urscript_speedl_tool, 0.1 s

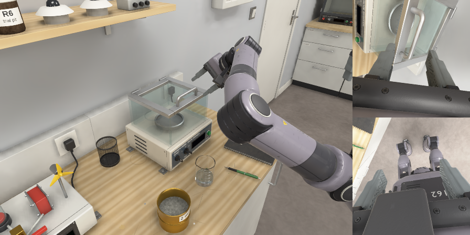R 582 313 702, 0 100 0, 100 0 7, 94. L 85 373 765, -54 72 43, -61 -69 38, 54. Camera 708, 0 55 83, 100 1 0

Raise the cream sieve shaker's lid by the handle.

speedl(in_tool([0.000, 0.000, 0.000, 0.00, 0.00, 0.00]), a=5) # right
rq_move(0) # right
speedl(in_tool([0.012, 0.005, 0.071, -0.32, -0.14, 0.29]), a=5) # left
rq_move(168) # left
